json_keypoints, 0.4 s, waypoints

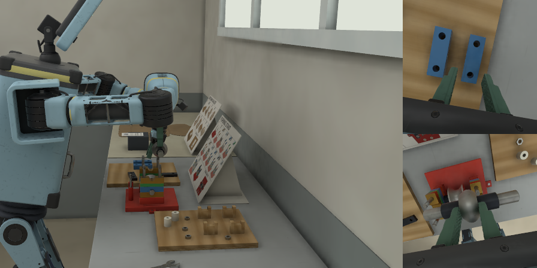R 402 -74 242, 0 -1 -100, -15 -99 1, 29. L 448 408 68, -33 5 -94, 14 99 1, 40. Base. Camera 70 -1742 648, 27 94 -22, 96 -27 3
{"right": {"points": [401.3, -72.3, 362.1, 405.5, -49.9, 241.7, 398.2, -98.2, 242.4]}, "left": {"points": [487.4, 401.1, 181.3, 452.0, 437.2, 68.4, 443.8, 377.9, 67.9]}, "base": [0.0, 0.0, 0.000]}

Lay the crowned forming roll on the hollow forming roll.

{"right": {"points": [381.8, -29.5, 321.2, 384.6, -14.8, 201.0, 379.8, -47.2, 201.4]}, "left": {"points": [487.3, 400.9, 181.2, 452.0, 436.9, 68.3, 443.7, 377.6, 67.8]}, "base": [0.0, 0.1, 0.000]}
